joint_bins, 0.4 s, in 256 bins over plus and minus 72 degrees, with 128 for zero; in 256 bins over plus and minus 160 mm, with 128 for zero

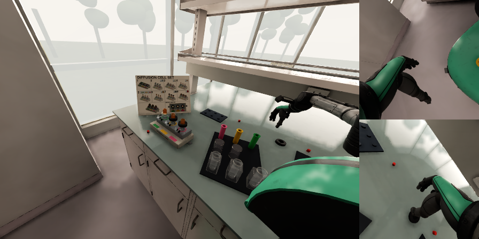R joints 51 95 -58 43 106 -47 -6, 312 -855 974, 0 0 -100, 68 -73 0, 57, tips 15 10 124, 24 83 125, 7 83 126, -10 40 66, -21 39 60. L joints -25 9 0 60 3 0 -4, 131 312 419, -13 16 -98, -99 7 14, 96, tips 15 12 123, 21 -106 124, 4 -106 125, -13 -107 122, -28 -104 102. Torso joints 268. Base. Head -32 28. Camera 123 -48 1342, 70 -47 -54, -53 -85 5

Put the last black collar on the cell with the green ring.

124 122 131 123 107 130 159 168 128 127 128 128 129 128 128 130 128 128 128 128 128 128 128 128 128 128 128 128 128 128 255 128 128 128 128 128 128 128 128 128 128 128 128 128 128 128 128 128 128 128 128 128
